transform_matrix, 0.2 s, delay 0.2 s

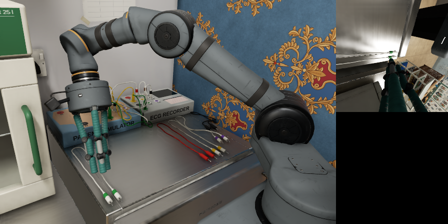R 434 200 73, -47 8 -88, -58 -78 24, 20. Camera -55 392 451, 72 -56 -41, -60 -80 5
matrix: 0.665 -0.582 -0.468 0.434 -0.626 -0.776 0.075 0.200 -0.407 0.243 -0.881 0.073; gripper: 0.020

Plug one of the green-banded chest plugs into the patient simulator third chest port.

matrix: 0.629 -0.551 -0.549 0.425 -0.612 -0.786 0.088 0.201 -0.480 0.280 -0.831 0.057
